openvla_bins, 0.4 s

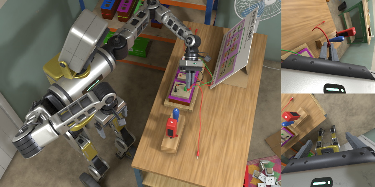R -102 117 1268, 7 56 82, -66 65 -38, 110. L 230 -36 1566, -6 99 10, -79 1 -61, 9. Base. Camera 1505, -7 -56 -82

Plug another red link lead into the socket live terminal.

128 128 128 128 128 128 255 109 88 178 130 210 102 0 128 128 128
